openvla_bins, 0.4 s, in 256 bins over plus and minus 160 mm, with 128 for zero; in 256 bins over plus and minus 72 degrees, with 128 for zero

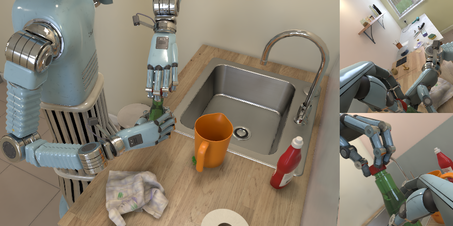R -51 1 962, 2 -48 88, 99 -13 -10, 40, tips 17 63 128, 24 119 128, 6 120 128, -11 120 122, -28 118 106. L -39 -69 879, 0 72 69, 8 -69 72, 23, tips 17 -70 128, 25 -107 128, 7 -113 128, -11 -101 123, -28 -103 106. Camera 1730, 1 -73 -69

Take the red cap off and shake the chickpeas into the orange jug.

128 128 128 128 128 128 59 128 128 128 128 128 128 128 128 128 128 128 128 128 128 128 127 128 128 128 88 90 11 129 120 125 128 135 126 128 133 126 128 128 128 128 129 128
